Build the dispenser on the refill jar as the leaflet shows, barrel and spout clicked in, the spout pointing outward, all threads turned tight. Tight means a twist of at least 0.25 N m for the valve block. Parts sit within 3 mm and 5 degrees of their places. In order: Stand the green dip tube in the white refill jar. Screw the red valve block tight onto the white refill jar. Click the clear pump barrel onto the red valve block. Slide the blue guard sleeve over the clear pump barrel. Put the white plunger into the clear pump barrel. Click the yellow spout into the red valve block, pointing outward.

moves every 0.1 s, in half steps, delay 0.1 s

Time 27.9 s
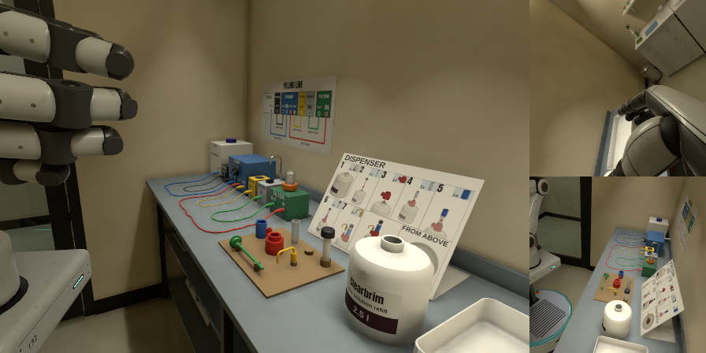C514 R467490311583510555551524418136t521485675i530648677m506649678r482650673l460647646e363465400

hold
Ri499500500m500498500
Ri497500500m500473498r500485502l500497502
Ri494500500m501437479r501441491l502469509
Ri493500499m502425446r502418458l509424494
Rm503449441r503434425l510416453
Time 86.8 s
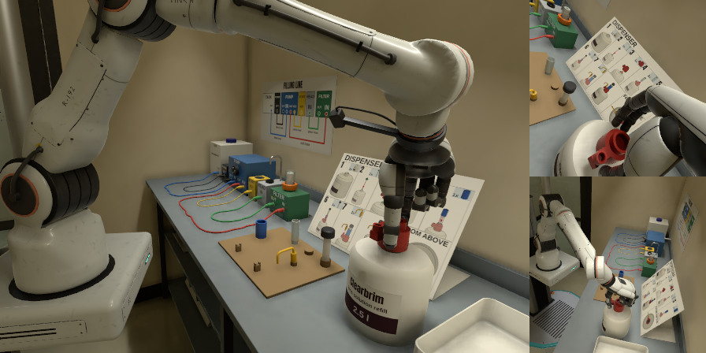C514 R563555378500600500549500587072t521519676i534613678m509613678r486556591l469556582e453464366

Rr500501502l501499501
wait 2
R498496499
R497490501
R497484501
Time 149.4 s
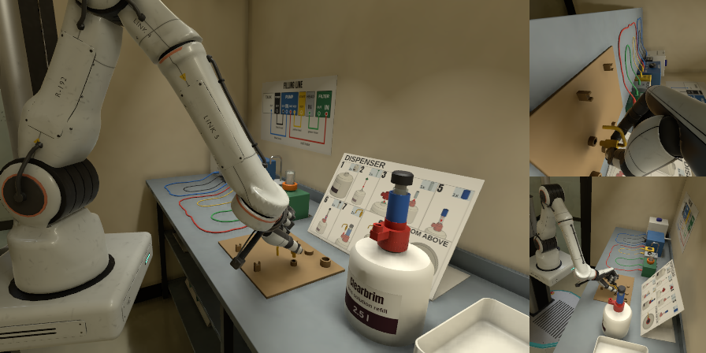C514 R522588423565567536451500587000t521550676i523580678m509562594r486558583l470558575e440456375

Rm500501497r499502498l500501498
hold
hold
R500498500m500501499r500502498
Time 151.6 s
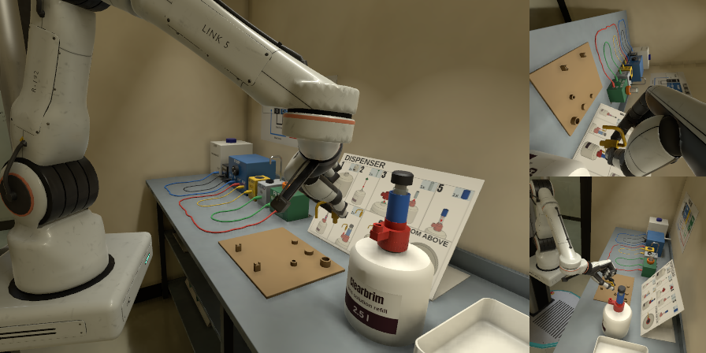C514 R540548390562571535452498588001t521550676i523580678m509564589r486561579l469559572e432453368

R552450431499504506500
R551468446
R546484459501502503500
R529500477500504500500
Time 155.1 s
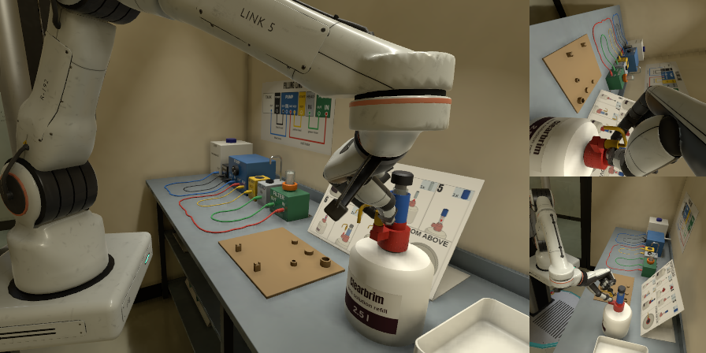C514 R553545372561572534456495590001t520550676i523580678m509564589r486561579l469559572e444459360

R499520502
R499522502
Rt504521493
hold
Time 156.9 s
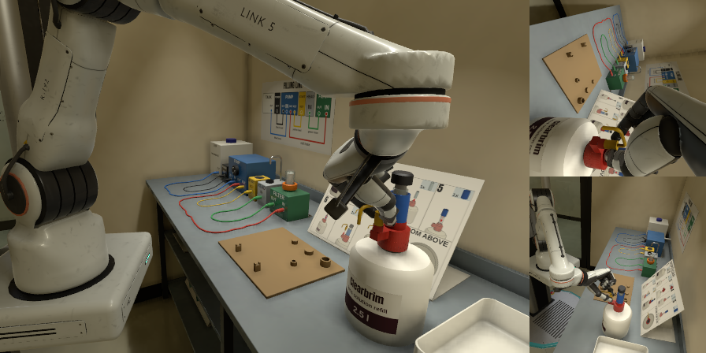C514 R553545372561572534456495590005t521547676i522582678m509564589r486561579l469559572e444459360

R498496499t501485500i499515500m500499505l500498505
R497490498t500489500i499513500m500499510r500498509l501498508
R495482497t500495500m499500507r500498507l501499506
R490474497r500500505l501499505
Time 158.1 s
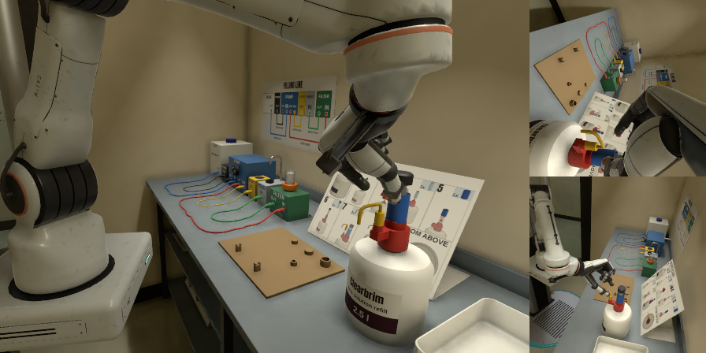C514 R550532371561572534456495590026t521533676i521599678m509562605r486557594l469555585e438457362

R483474493
R482474492
R484474491
R484472491
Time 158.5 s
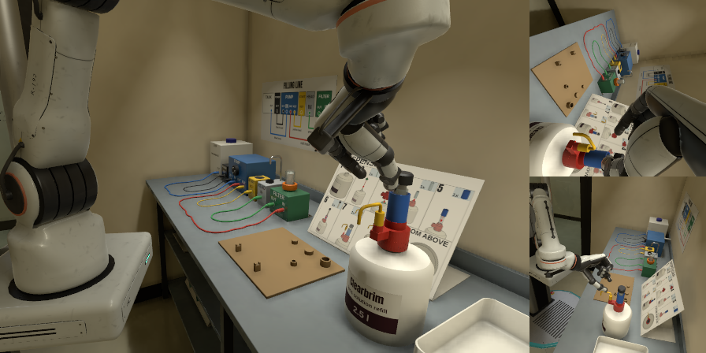C514 R547526369561572534456495590026t521533676i521599678m509562605r486557594l470555585e435455362

R483474493
R482472492
R483472490
R483472490
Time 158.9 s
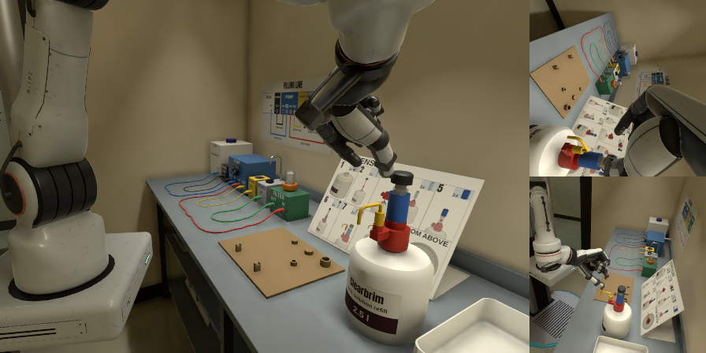C514 R544520367561572534456495590026t521533676i521599678m509562605r486557594l470555585e432454363

R484474491
R483472493
R483474493
R486480492
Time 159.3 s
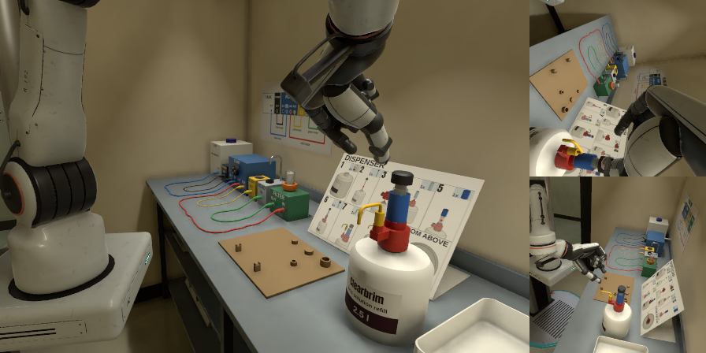C514 R540514365561572534456495590026t521533676i521599678m509562605r486557594l470555585e429453364

R491484495
hold
R497496501
hold
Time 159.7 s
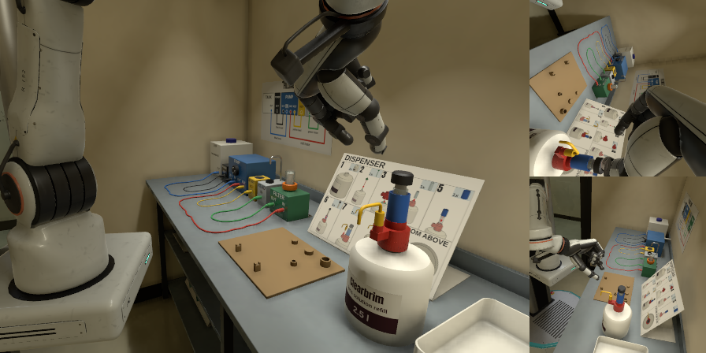C514 R538511364561572534456495590026t521533676i521599678m509562605r486557594l470555585e428453364

hold
hold
hold
hold
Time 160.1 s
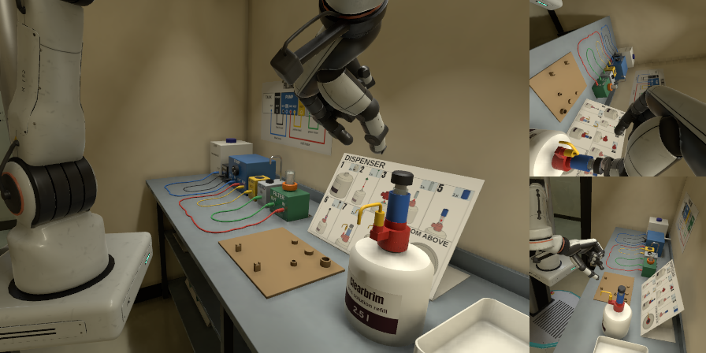C514 R538511364561572534456495590026t521533676i521599678m509562605r486557594l470555585e428453364

hold
hold
hold
hold
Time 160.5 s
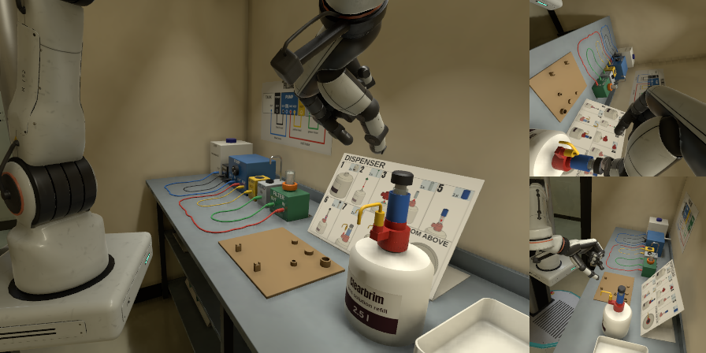C514 R538511364561572534456495590026t521533676i521599678m509562605r486557594l470555585e428453364

done
